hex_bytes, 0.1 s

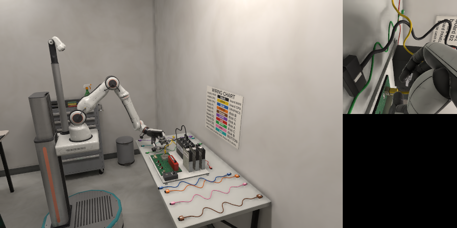R -72 760 1544, 35 58 -73, 93 -11 36, 13, tips 24 43 155, 25 91 156, 9 62 104, -14 56 90, -31 55 82. Base. Camera 814, 0 29 96, 100 1 0

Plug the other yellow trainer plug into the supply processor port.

8027FE7F97FD80D7FDE9D8008008008008008008037FB80D80180480F800800800800800800
